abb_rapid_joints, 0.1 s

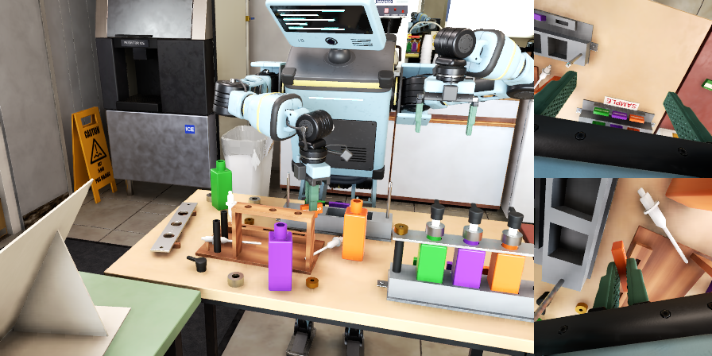R joints 123 9 -98 74 97 -85 123, 558 -9 100, -1 0 -100, 85 52 -1, 11. L joints 143 58 -87 109 -69 108 -125, 441 300 292, -1 0 -100, 0 100 0, 110. Torso joints 383. Base. Camera 1664 152 576, -91 -23 -34, -24 97 0
T_ROB_R: MoveAbsJ [123.0,8.5,-97.6,73.6,96.6,-84.9,122.9], vmax, fine, tool0;
T_ROB_R: g_MoveTo 10.5;
T_ROB_L: MoveAbsJ [142.7,58.3,-86.8,109.2,-69.3,107.8,-125.3], vmax, fine, tool0;
T_ROB_L: g_MoveTo 110.0;
Set_torso [383.0];
Set_base [0.0,0.0,0.0];

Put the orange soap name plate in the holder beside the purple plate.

T_ROB_R: MoveAbsJ [123.6,7.4,-97.0,76.6,97.1,-85.1,109.1], vmax, fine, tool0;
T_ROB_R: g_MoveTo 0.0;
T_ROB_L: MoveAbsJ [142.5,58.4,-86.9,109.3,-69.5,107.6,-125.4], vmax, fine, tool0;
Set_torso [384.3];
